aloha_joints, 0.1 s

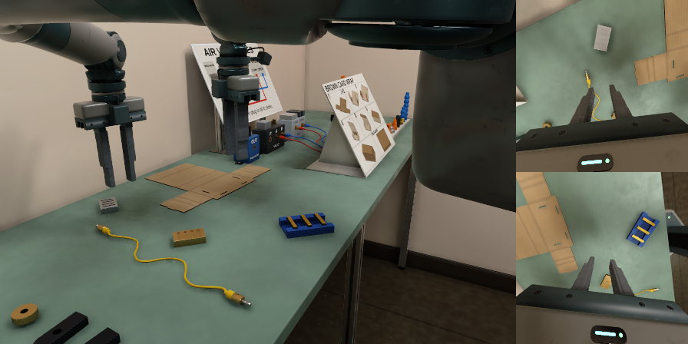R joints 105 17 -115 100 -79 68 -2, 585 -33 159, 1 0 -100, -98 18 -1, 36. L joints 94 26 -108 75 97 -75 53, 719 180 117, 0 0 -100, 9 -100 0, 36. Torso joints 790. Base. Camera -42 469 392, 70 -63 -33, -67 -74 -2
[1.635, 0.452, -1.882, 1.309, 1.698, -1.312, 0.921, 0.28, 1.832, 0.288, -2.003, 1.739, -1.379, 1.188, -0.029, 0.28, 0.790, 0.000, 0.000, 0.000]

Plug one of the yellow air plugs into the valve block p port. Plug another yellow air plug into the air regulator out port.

[1.585, 0.490, -1.894, 1.280, 1.673, -1.266, 0.890, 0.28, 1.862, 0.215, -2.024, 1.859, -1.393, 1.129, 0.398, 0.28, 0.790, 0.000, 0.000, 0.000]
